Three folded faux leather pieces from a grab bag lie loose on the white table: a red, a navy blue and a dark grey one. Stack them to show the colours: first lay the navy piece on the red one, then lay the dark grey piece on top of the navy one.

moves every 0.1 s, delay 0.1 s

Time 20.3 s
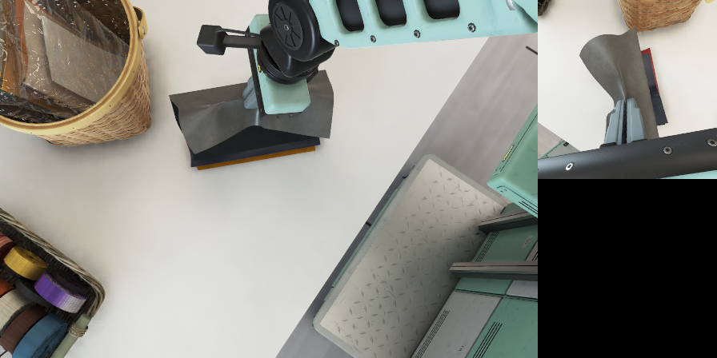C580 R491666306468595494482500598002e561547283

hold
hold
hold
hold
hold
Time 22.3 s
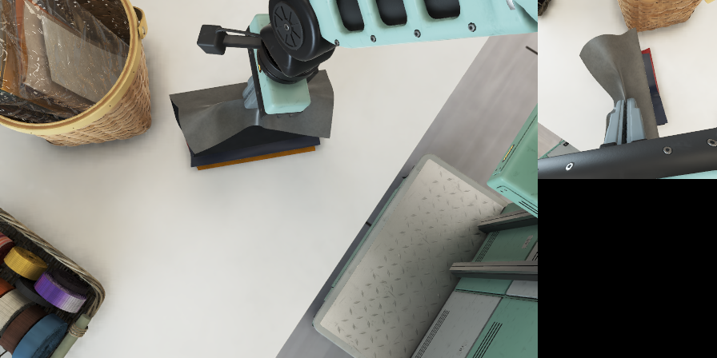C580 R492666306468595494482500598002e561547283

R500501500
R500508503
R500518507
R499529512e476513513
R499536514
R498540514
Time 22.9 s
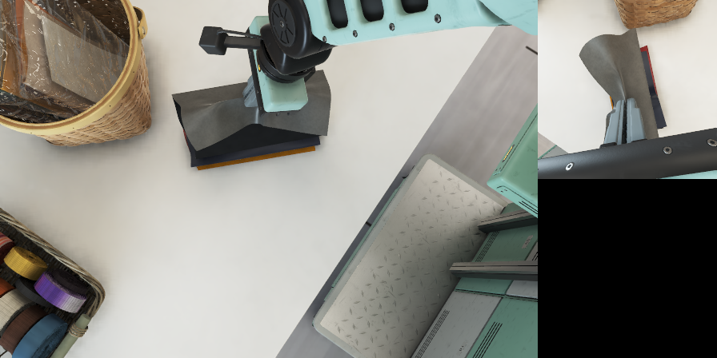C580 R491674309468595494482500598002e556549286

R498541513
R498542511
R499540509
R500536506e485523543
R500531503e487521532
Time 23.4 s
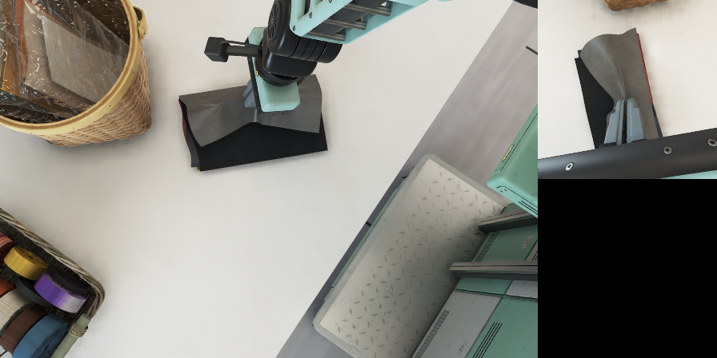C580 R490694315468595494482500598002e543560301

R500526501e484519514
R500521501
R500515500
R501512500500500500514
R501507496
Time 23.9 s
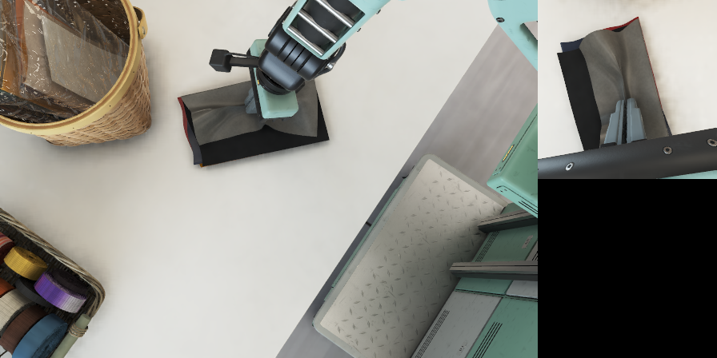C580 R490705316468595494482501598002e535569307

R502503493501500500529
R502502490
R502502490500500500528
R502502490
R503502490
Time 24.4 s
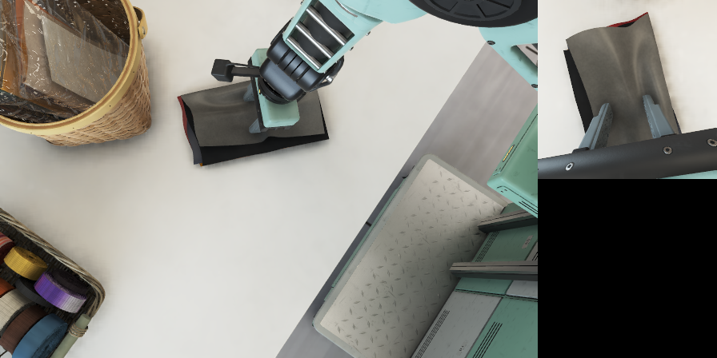C580 R490705313468595494482500598045e533569303

hold
hold
R501502497
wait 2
R501492498
R502482497500500500514
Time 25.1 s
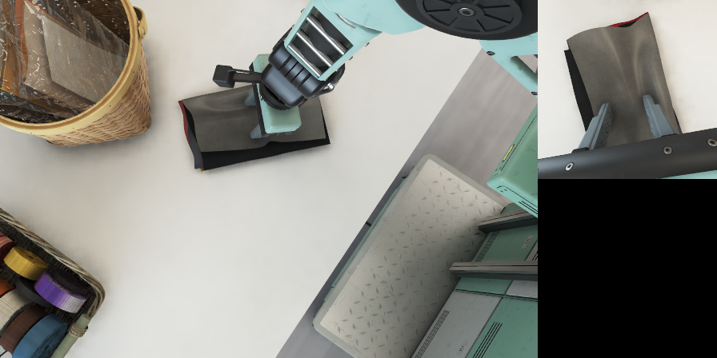C580 R491705311468595494482500598045e533569301

R502474498
R503473498
R504473499e527482514
R505473499500500500540e521481492
R511465496500500500540e522475467
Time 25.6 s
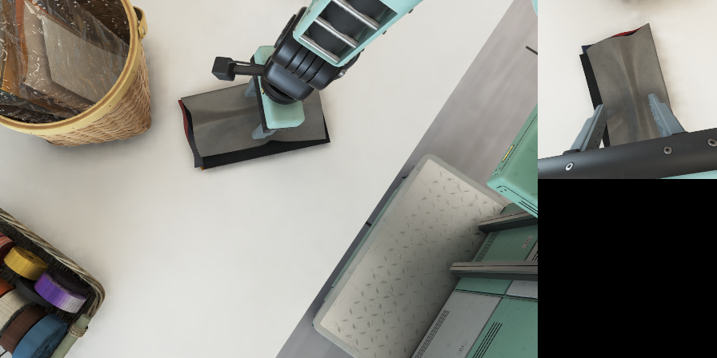C580 R492694310468594494482500598072e545559305

R519455494500500500522e532469456
R528453492e542468461
R533461491e544473473
R531473491e538480483
R525482493e529486490
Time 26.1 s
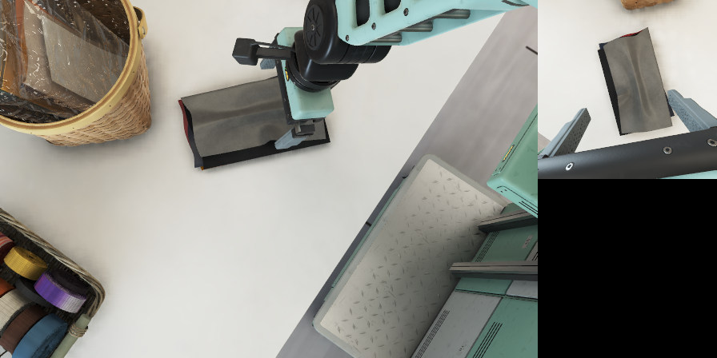C580 R501677308467594494482500598110e559548292

R515491495
R507496498
R502499499
hold
hold
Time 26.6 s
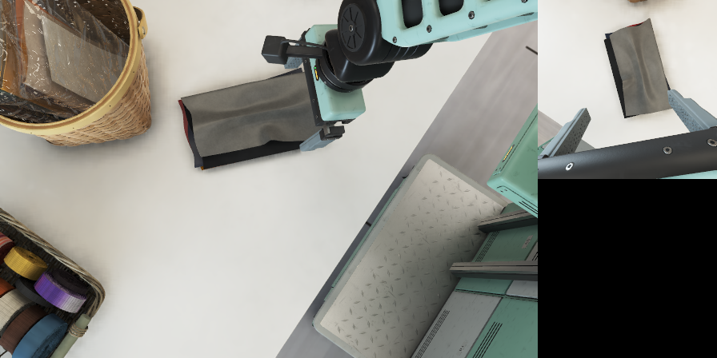C580 R508672306468594494482500598110e567544289

hold
hold
hold
hold
hold
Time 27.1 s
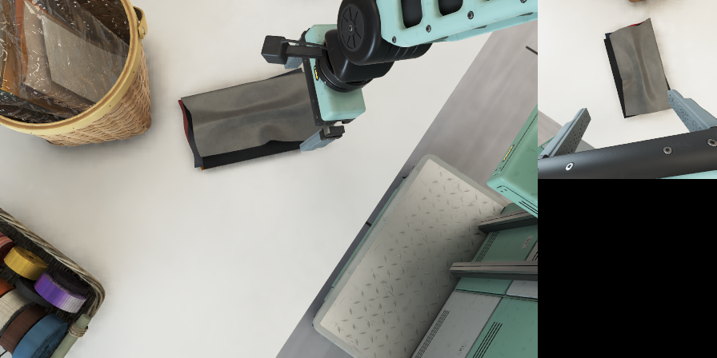C580 R508672306468594494482500598110e567544289

hold
hold
hold
hold
hold
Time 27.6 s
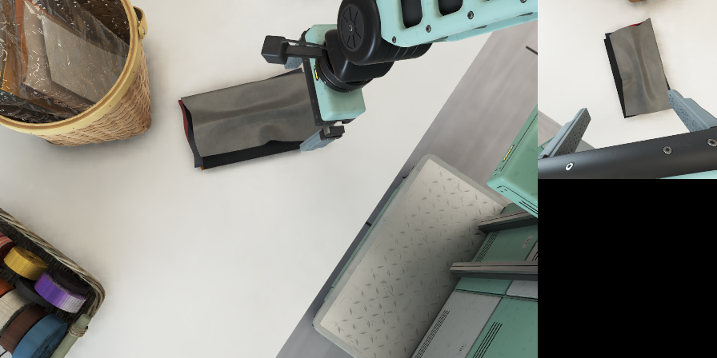C580 R508672306468594494482500598110e567544289

done
